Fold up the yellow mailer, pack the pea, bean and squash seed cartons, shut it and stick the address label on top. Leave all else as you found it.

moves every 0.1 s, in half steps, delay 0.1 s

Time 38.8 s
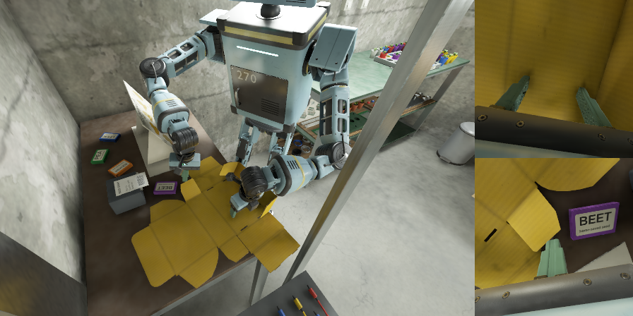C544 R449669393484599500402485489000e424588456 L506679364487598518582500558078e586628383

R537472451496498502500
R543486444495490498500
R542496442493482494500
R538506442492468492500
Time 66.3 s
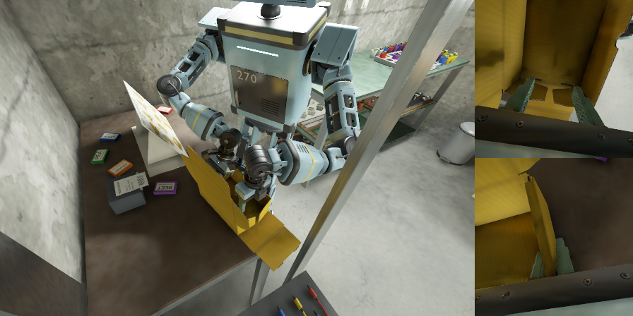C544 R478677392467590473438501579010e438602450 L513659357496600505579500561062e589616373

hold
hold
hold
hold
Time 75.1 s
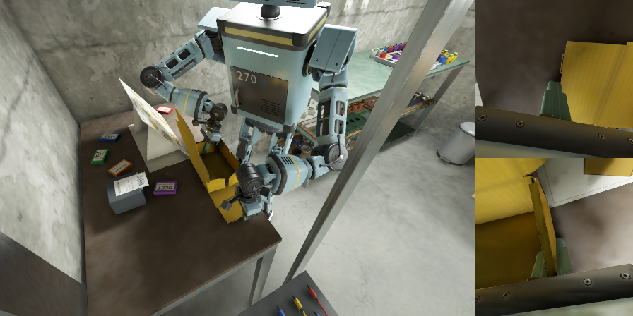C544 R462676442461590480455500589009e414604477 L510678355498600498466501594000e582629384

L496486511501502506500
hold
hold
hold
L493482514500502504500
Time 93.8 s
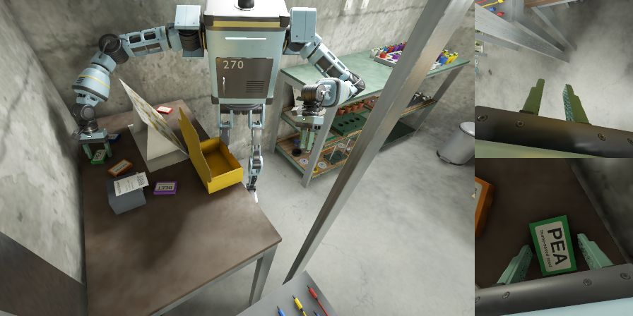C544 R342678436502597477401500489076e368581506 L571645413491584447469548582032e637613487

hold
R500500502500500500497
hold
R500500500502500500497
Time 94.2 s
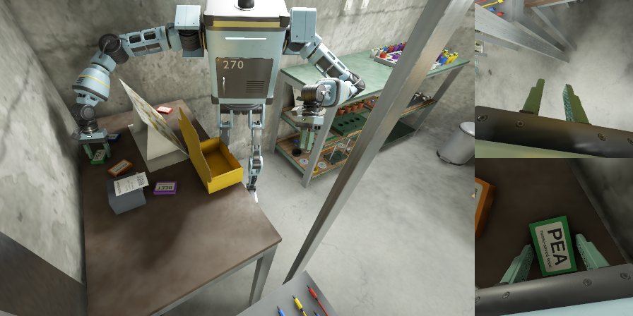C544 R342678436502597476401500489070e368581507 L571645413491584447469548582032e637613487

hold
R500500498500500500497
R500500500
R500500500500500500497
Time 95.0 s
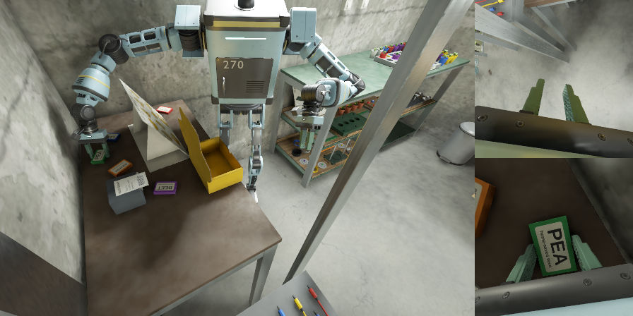C544 R342678436502597477401500489058e368581506 L571645413491584447469548582032e637613487

hold
R500500500500500500497
hold
hold
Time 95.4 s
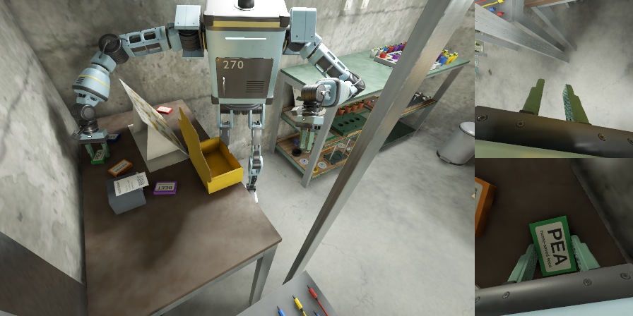C544 R342678436502597477401500489054e368581506 L571645413491584447469548582032e637613487

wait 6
R500452500
R500406500
R500384500
R504386501
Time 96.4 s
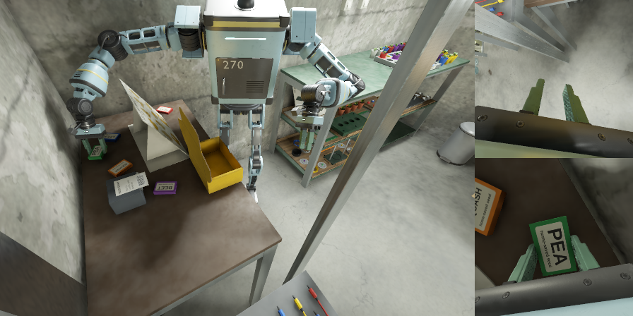C544 R342668436502597476401500490054e367577511 L571645412491584447469548582032e637613487

R506386501
R508386501
R512384500
R516382501
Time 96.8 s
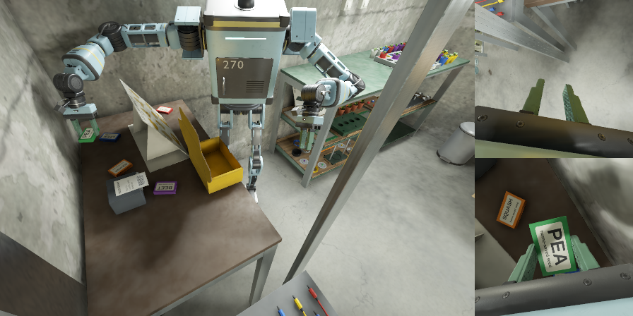C544 R344643436502597476401500490054e366572521 L571645413491584447469548582032e637613487

R520382503
R520382503e499496508
R518382501e498500498
R516392501e500500488
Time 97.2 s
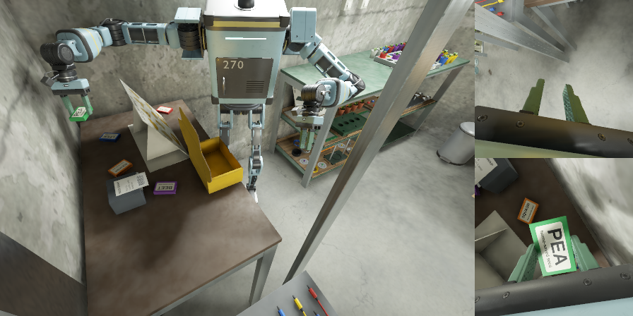C544 R348617437502597476401500490054e366569525 L571645413491584447469548582032e637614487

R512434500
R504480501
hold
hold
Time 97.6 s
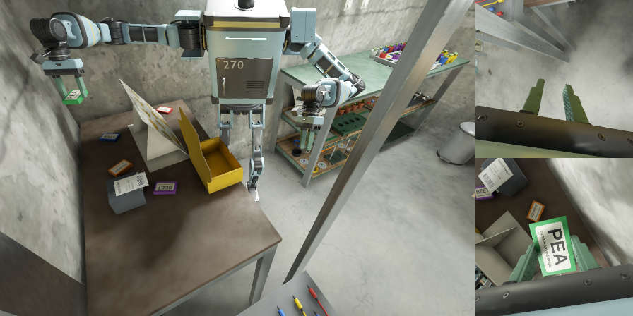C544 R350602438502597477401500490054e366569523 L571645413491584447469548582032e637614487

hold
B499503500
B497507500
B495512500
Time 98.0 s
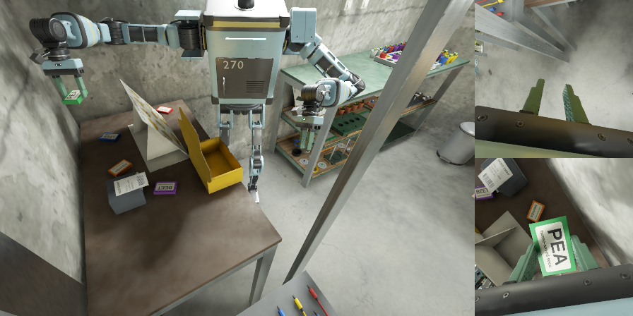C544 R350602438503597477401500490054e366569523 L571645413491584447469548582032e637614487

B493516500
R504498501 B491521500
B489525500
B487528500
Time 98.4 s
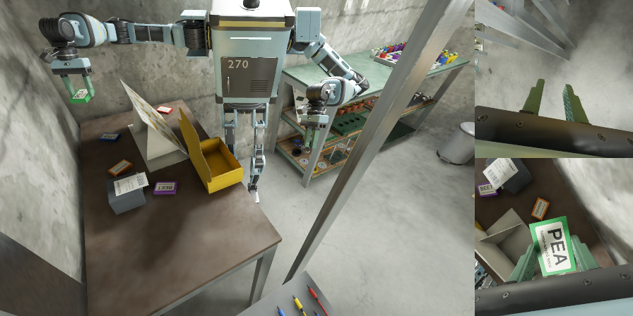C544 R357603441503597477401500490054e373569526 L578645416491584447469548582032e644614490

B486531500
B485534500
B485536500
B484536500
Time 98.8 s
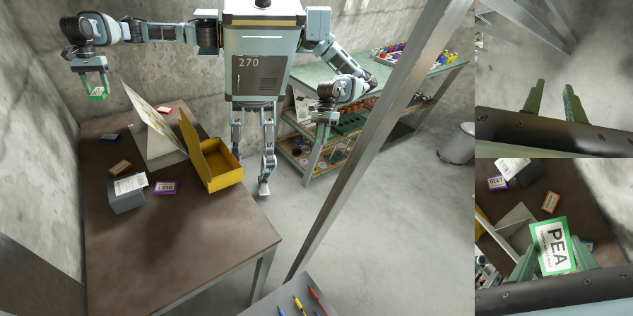C544 R370603447503597477401500490054e386569532 L591645422491584447469548582032e658614496

B484537500
B484537500
B484536500
B484534501
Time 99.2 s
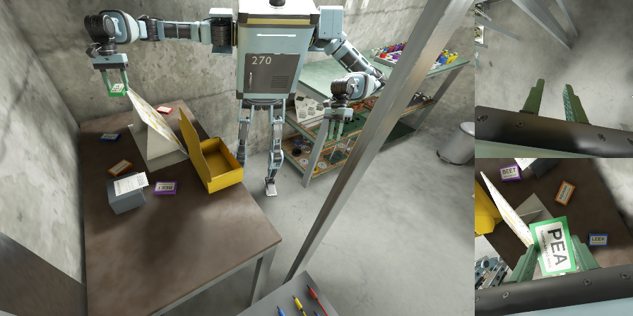C544 R387602454503597476401500490054e402569539 L608645429491584447469548582032e674614503

B486532501
B487530500
B488527500
B490523500
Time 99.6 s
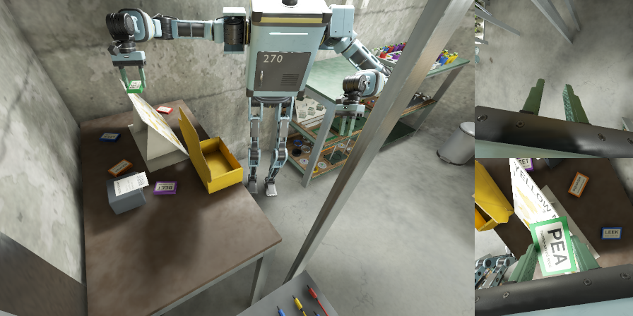C544 R401602460503597476401500490054e417569545 L622645435491584447469548582032e688614510

B492519500
B494514500
B496510500
hold
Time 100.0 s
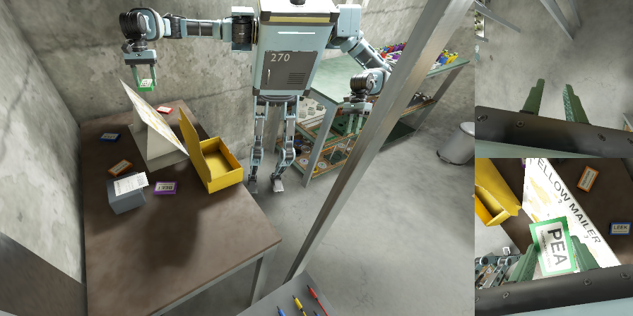C544 R410602464502597476401500490054e425569549 L631645439491584447469548582032e697614513

hold
hold
hold
hold
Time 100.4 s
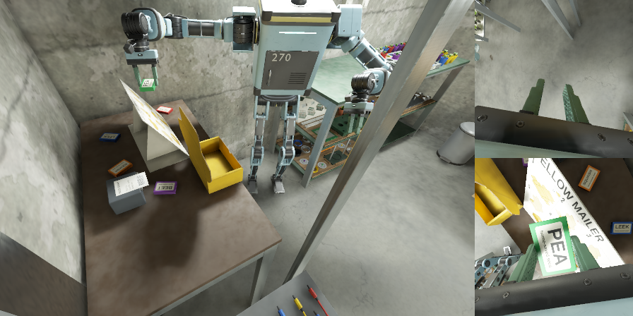C544 R411602464503597477401500490054e426569549 L632645439491584447469548582032e698614514

hold
hold
hold
R545516498500496500500
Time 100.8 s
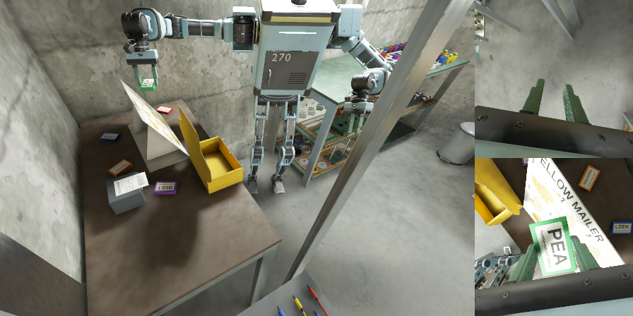C544 R411602464503597477401500490054e426569549 L632645439491584447469548582032e698614514

R590532496500492500500
R609536495500490500500
R609536495500490500500
R609538495500490498500
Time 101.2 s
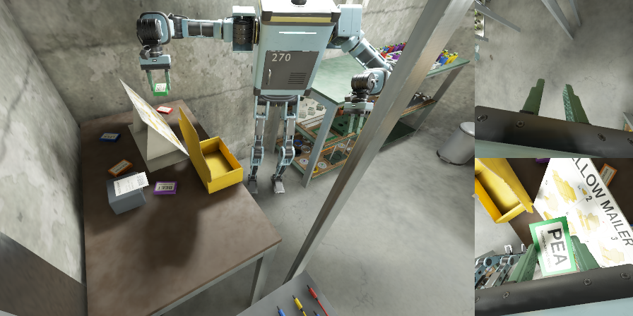C544 R426608463503597476401500485054e426569551 L632645439491584447469548582032e698614514

R607538490500492498500
R603538482500492498500
R601538471500490498500
R593538455500488500500
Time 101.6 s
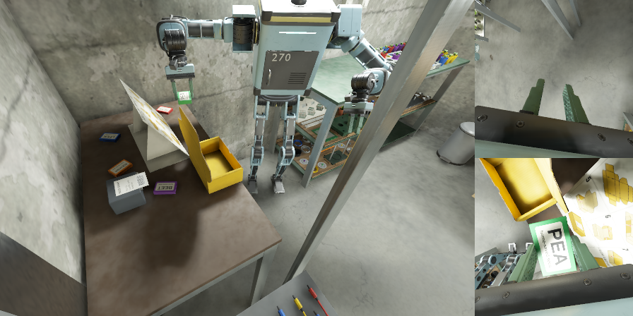C544 R449616460505597477402500478054e426570547 L632645439491584447469548582032e698614514

R585540442500488500500
R574540428500490500500e518514408
R565536418500492500500
R560532413498492500500
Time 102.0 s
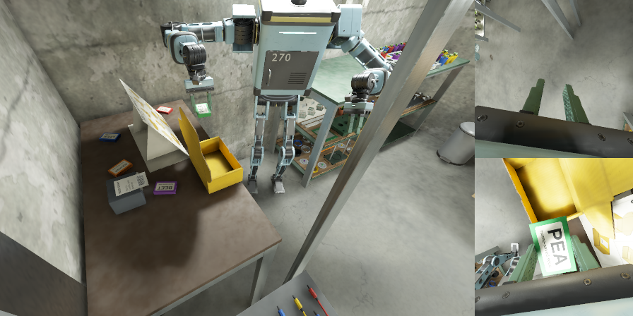C544 R468625448507597478404500470054e429573529 L632645439491584447469548582032e698614514

R558536411498490500500
R556538410500490500500
R556540412500490500500
R550548413498490500500e559520421
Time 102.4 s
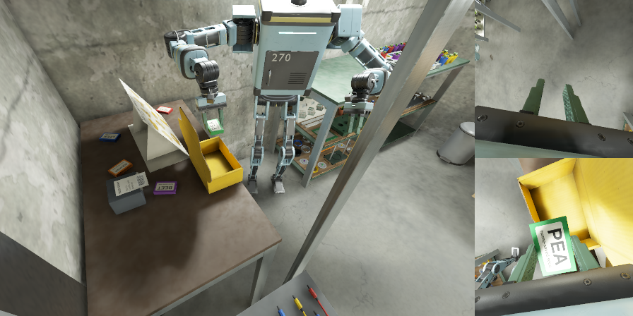C544 R481633428508597478407500464054e438577507 L632645439491584447469548582032e698614514

R539558418498490500500e561522430
R514574429498490500500e554532447
R495586448500492500500e541538465
R488558474498494500500e521526483
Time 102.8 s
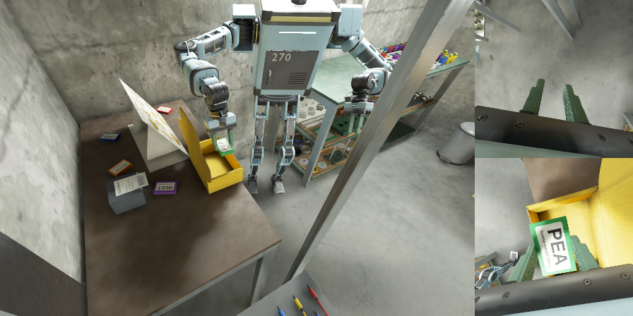C544 R489645411510597479410500457054e451583492 L632645439491584447469548582032e698613514

R493518493498498500500
R494496497
R498504502
R498506500
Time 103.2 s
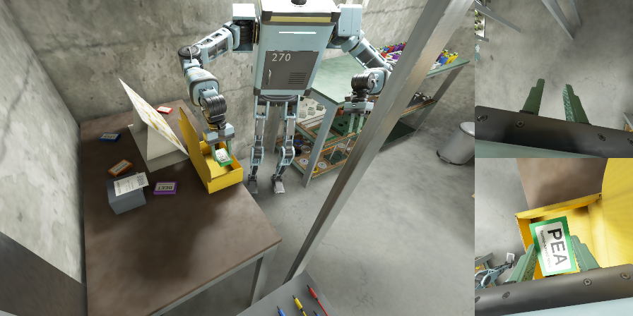C544 R488652407511597479411500455054e454586490 L632645439491584447469548582032e698613514

R496530499
R494558499
R494572499
R494570497
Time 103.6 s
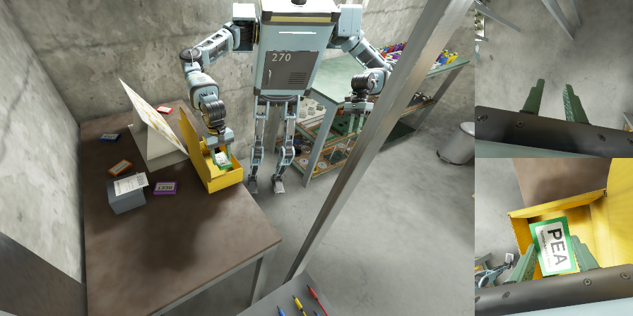C544 R487659407511597479411500455054e455589489 L632645439491584447469548582032e698613514

R494566497
R494560497
R494544499
R498530500
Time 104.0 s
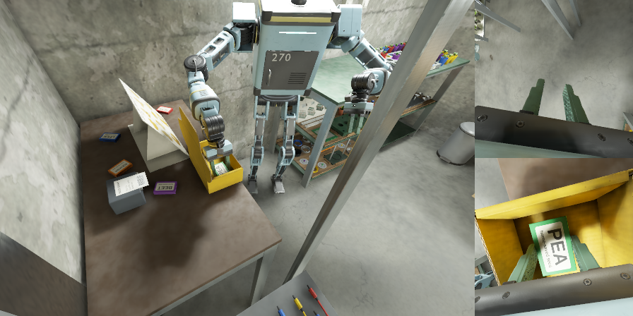C544 R486674406511597479411500455054e459596488 L632645439491584447469548582032e698613514

R498514500
R500506500
hold
hold
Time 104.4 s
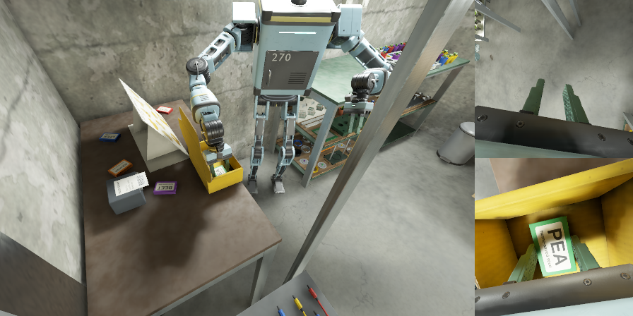C544 R485678406511597479411500455054e461598488 L632645440491584447469548582032e698613514

hold
R500504500500500500513
hold
hold
hold
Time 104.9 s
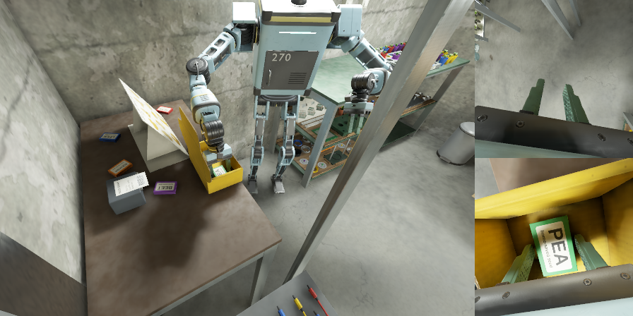C544 R485678406511597479411500455067e461599488 L632645440491584447469548582032e698614514

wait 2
R502468500e488478500
R506434503e477460502
R508404503
R508396512502502500500
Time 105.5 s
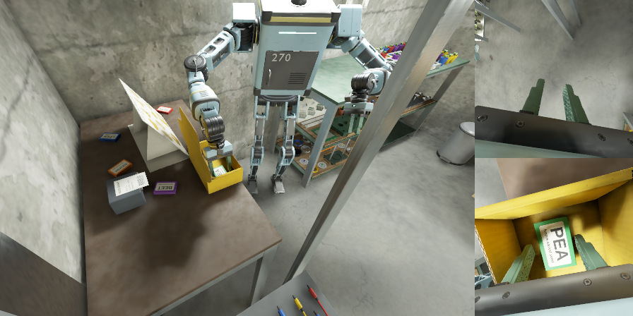C544 R486671406511597478411500455067e458594489 L632645439491584447469548582032e698613514

R503394529504510501500
R497400550504520501505
R487408571506530499500
R477416583508536499507
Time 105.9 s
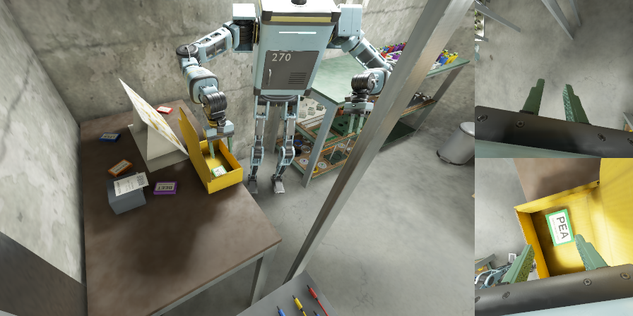C544 R487649413509597479408500462069e450584494 L632645439491584447469548582032e698613514

R464428591508538499500e446460566
R453434591508538499500
R447438594509536497500
R441442593508536499500
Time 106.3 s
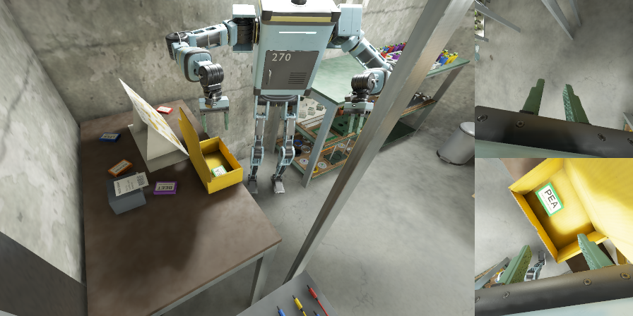C544 R480632431504598482401502489076e438576508 L632645439491584447469548582032e698613514

R437444590508538499500
R432444586508540499500
R420444571508540499500
R409446555510540500500
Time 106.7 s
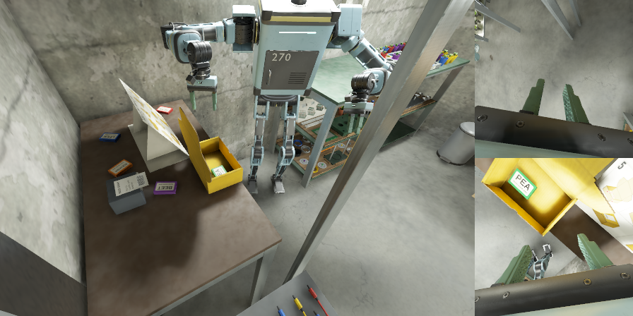C544 R466619451500599486401502517076e430572526 L632645439491584447469548582032e698613514

R396450535508540499500
R388454515508540499500
R386458504508538499500
R393462497506534499500
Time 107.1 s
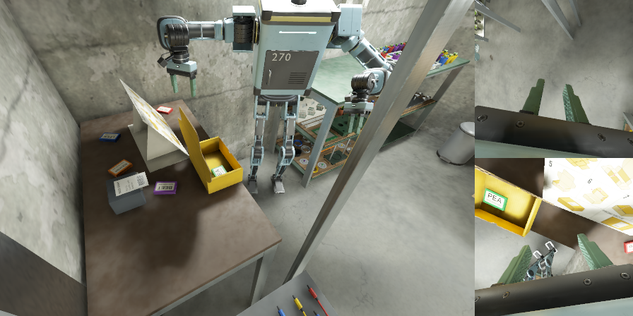C544 R445608460498600492411501545076e427570537 L632645439491584447469548582032e698613514

R434476496504520501500
R478492498
hold
hold
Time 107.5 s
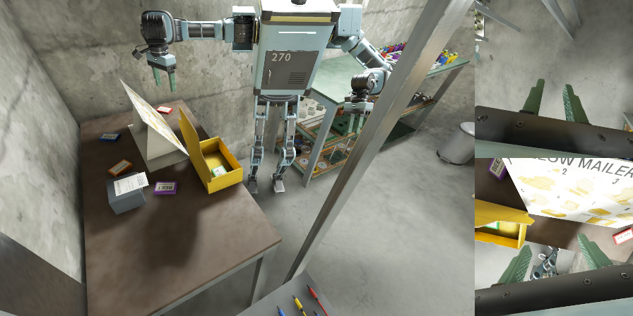C544 R430603460497600496419500559076e428569536 L632645439491584447469548582032e698613514

R500502500 B500499500
B502496501
R498502500500502500500 B504491502
B505486502
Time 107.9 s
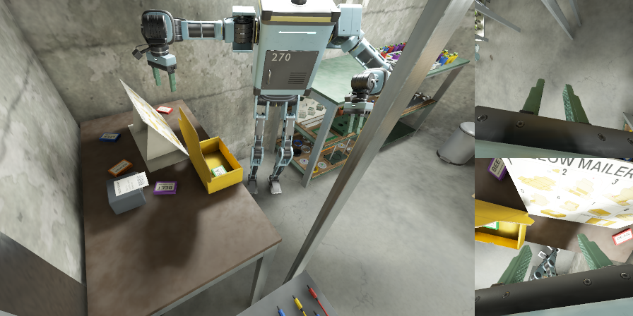C544 R430602460497600496419500559076e427569536 L631645439491584447469548582032e697613514

B507482503
B509479504
B510475505
B511472505
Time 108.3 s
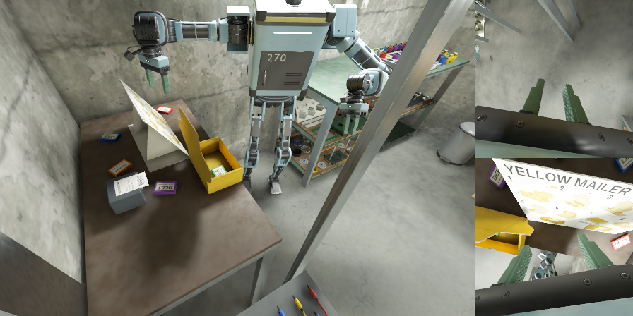C544 R423603455497600496419500559076e420569531 L625645437492584447468548582032e690613512

B513469505
B514466506
B514464506
B515463507
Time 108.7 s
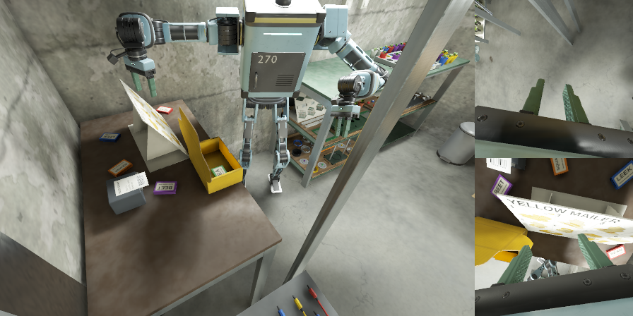C544 R411603447497600496418500557076e407569523 L614645432492584447467548581032e678613508

B515463507
B515463507
B515464506
B515464506
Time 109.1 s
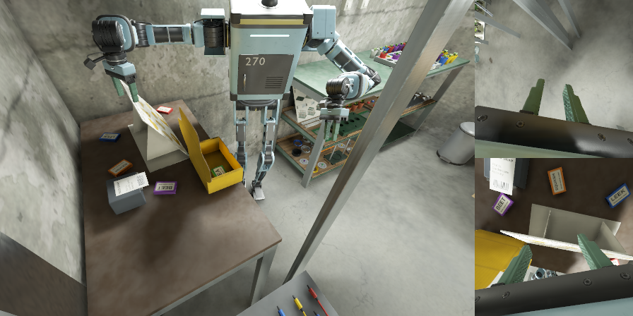C544 R397603437497600496417500556076e391569513 L600645426494584447465548581032e662613504

B514466506
B513468506
B512470505
B510473505
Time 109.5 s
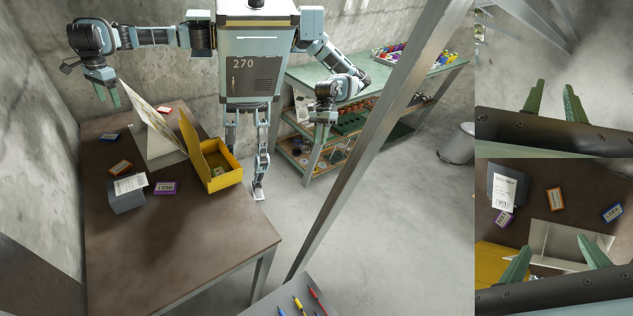C544 R384603427497600496416500554076e377569503 L587645420495584447464548580032e648613499

B509477504
B508481504
B506485503
B504489502
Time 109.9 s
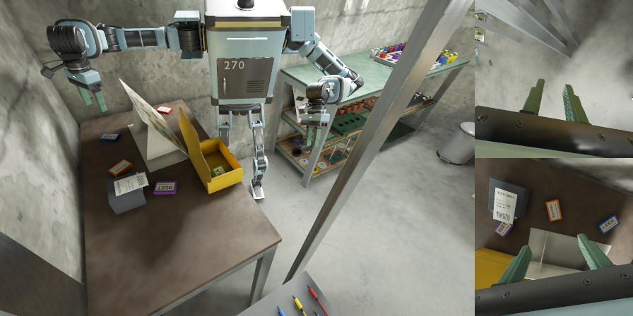C544 R375603421497600495415500553076e368569497 L578645416495584447463548579032e639613496

B503494501
hold
hold
hold
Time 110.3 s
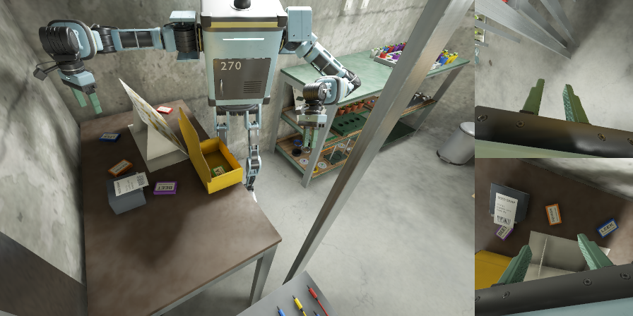C544 R373603419497600496415500553076e365569494 L576645415496584447463548579032e636613495

hold
hold
hold
hold
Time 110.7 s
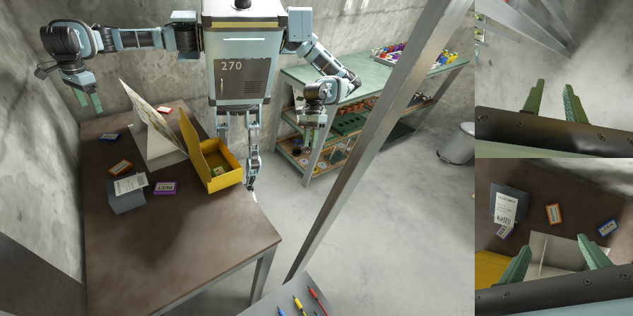C544 R373603419497600495415500553076e365569495 L576645415495584447463548579032e636613495

R500548500502500499500
R499596498505500495500
R499616498507500496500
R499614498507500496500
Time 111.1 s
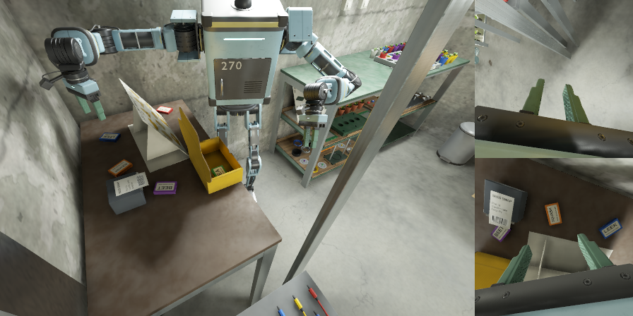C544 R373613418499600498415500553076e365570495 L576645415495584447463548579032e636613495

R501614498507500496500
R501612498505500495500
R501612498505500495500
R499612498507502496500
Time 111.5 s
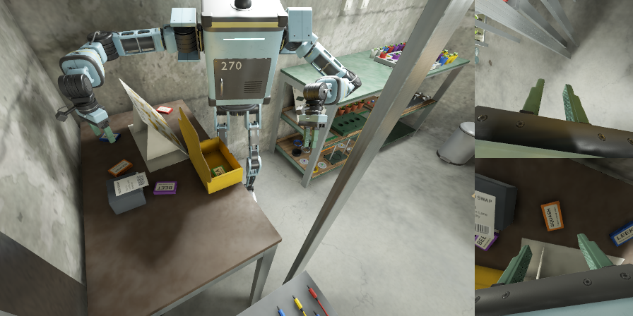C544 R373638418502600503415500553076e366574492 L576645415495584447463548579032e636613495

R499612498507500496500
R499604498505500497500e516528463
R499564498502500499500
R501518498
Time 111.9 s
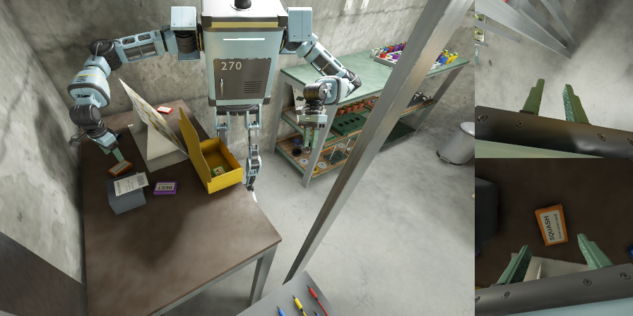C544 R373662417505599509415500553076e369581485 L576645415496584447463548579032e636613495

hold
hold
hold
hold
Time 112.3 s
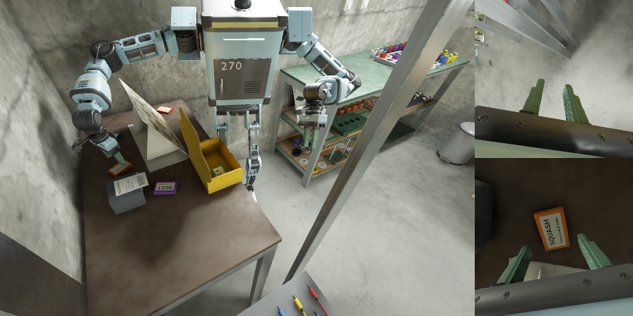C544 R373665417505599509415500553076e369582484 L576645415495584447463548579032e636613495

R500522500
R500544500
R502550501
R500542500500502500500
